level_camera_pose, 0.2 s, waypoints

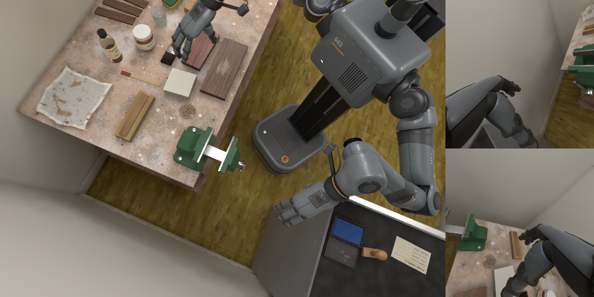R -51 638 507, 0 100 0, -83 0 -55, 96, tips 17 -13 122, 29 106 124, 6 107 125, -18 107 121. L 239 710 49, 0 100 0, 84 0 55, 96, tips 17 13 122, 29 -106 123, 6 -107 125, -18 -107 121. Camera 1853, 4 96 28, 100 -4 0
R487659377500600500417500445096t500500500i500500500m500500500r500500500 L560678262500600500584500555096t500500500i500500500m500500500r500500500

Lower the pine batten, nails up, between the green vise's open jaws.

R487659377500600500417500445086m500456486r504458495
